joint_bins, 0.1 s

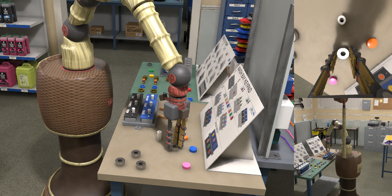R joints 32 38 28 71 0 43 4, 607 -356 852, 0 0 -100, 58 81 0, 34. Torso joints 243. Base. Camera 736 -1305 1498, -22 87 -43, 97 26 2

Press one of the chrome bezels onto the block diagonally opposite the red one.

128 128 128 128 128 128 128 1 128 128 128 128
